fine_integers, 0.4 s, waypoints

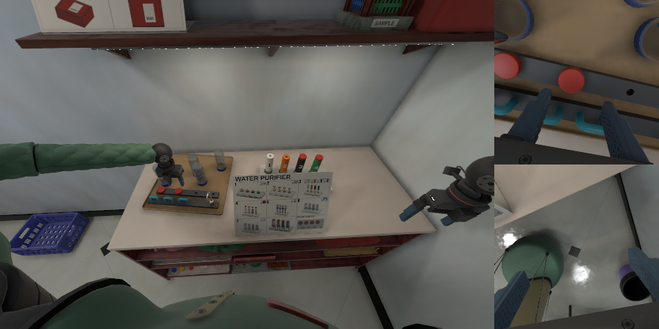R 437 -499 317, 0 0 -100, 0 -100 0, 110. L 623 433 101, -1 0 -100, 5 -100 0, 55. Base. Head 7 47. Camera 137 9 819, 67 8 -74, 12 -99 0
43740,-49920,31661,-31412,2,22,11000,62309,43254,10105,31397,708,-104,5528,0,0,0,1191,8213

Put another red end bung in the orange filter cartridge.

43781,-49956,31610,-31415,2,16,11000,62315,44054,3487,31406,708,13,5528,1,1,5,1193,8207
